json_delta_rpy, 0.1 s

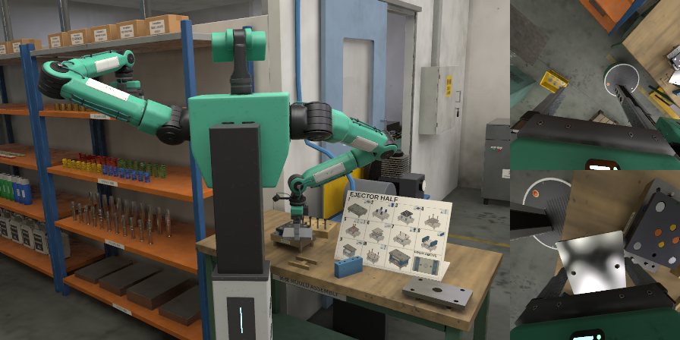R 305 -178 121, 0 0 -100, 100 -5 0, 106. L 301 504 643, 0 0 -100, 0 -100 0, 110. Base. Camera -1424 -196 773, 97 11 -22, 10 -99 -4

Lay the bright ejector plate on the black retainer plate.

{"right": {"position": {"x": 10.3, "y": 1.7, "z": 1.2}, "rotation": {"roll": 0.1, "pitch": -0.3, "yaw": 4.0}, "grip": 0.87}}
